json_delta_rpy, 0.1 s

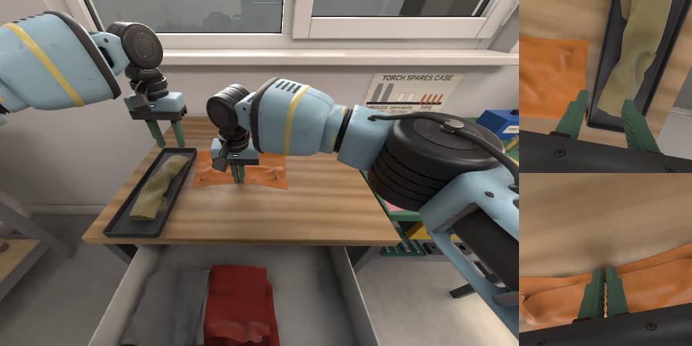R 610 56 799, 8 0 -100, 1 100 0, 5. L 651 231 890, 0 1 -100, 2 100 1, 42. Base. Head 0 42. Camera 248 0 1146, 74 0 -67, 0 -100 0

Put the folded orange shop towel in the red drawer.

{"right": {"position": {"x": -3.6, "y": -0.3, "z": 0.8}, "rotation": {"roll": 0.2, "pitch": -1.8, "yaw": 0.0}, "grip": 0.04}, "left": {"position": {"x": 0.3, "y": -1.1, "z": -0.1}}}
